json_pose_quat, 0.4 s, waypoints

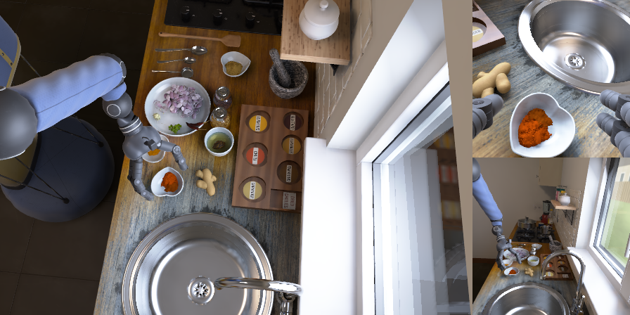R 722 -276 994, 46 -52 -72, -67 -74 11, 115, tips 0 -70 177, 15 68 178, -15 68 178. Base. Camera 944 -640 2214, -1 35 -94, 100 9 2
{"arm": {"position": [0.722, -0.276, 0.994], "rotation": [0.181, 0.873, -0.313, 0.327], "gripper": 0.115, "thumb": [0.000, -0.070, 0.177], "index": [0.015, 0.068, 0.178], "middle": [-0.015, 0.068, 0.178]}, "base": [0.000, 0.000, 0.000]}

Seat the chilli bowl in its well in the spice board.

{"arm": {"position": [0.721, -0.275, 0.991], "rotation": [0.184, 0.872, -0.321, 0.320], "gripper": 0.116, "thumb": [0.000, -0.071, 0.177]}}
